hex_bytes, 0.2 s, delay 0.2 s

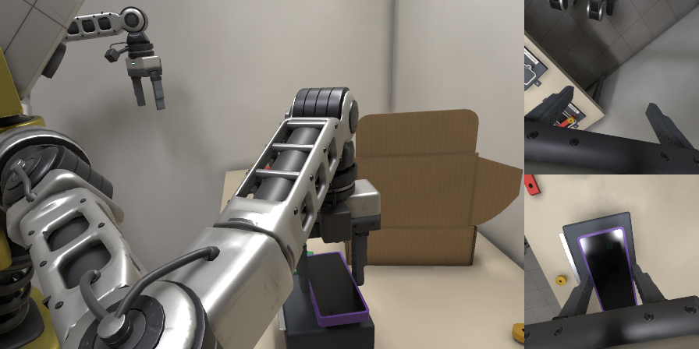R 62 299 402, 1 100 0, 100 -1 7, 58. L -317 150 1018, 0 100 0, -65 0 76, 110. Base. Camera 423, -3 35 94, 100 9 0

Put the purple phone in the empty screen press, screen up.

9A76648007FF80280D8A6800800800800800800000800800800
